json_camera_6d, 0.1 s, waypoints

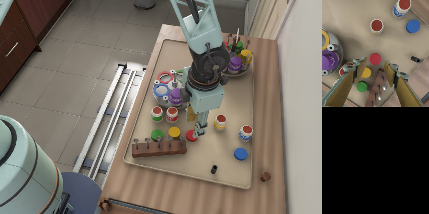R 118 61 904, 0 58 82, 29 78 -56, 57. Camera 1684, 0 -58 -81
{"arm": {"position": [0.118, 0.061, 0.904], "rotation": [0.958, -0.235, 0.164, 0.286, 0.781, -0.555], "gripper": 0.057}}

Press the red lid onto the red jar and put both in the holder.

{"arm": {"position": [0.118, 0.074, 0.922], "rotation": [0.959, -0.233, 0.161, 0.283, 0.779, -0.560], "gripper": 0.057}}
